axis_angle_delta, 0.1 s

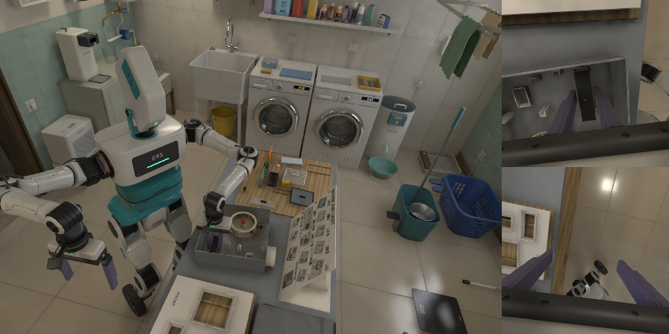R 449 -409 269, 0 0 -100, -82 -58 0, 128. L 465 34 54, 0 0 -100, -78 -62 0, 35. Base. Camera 1095 -477 1105, -53 58 -61, 70 71 7

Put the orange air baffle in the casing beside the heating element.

right position: 0.0 0.0 0.0
left position: 0.0 0.0 0.4; gripper: 4.0
base: 0.0 0.0 0.0
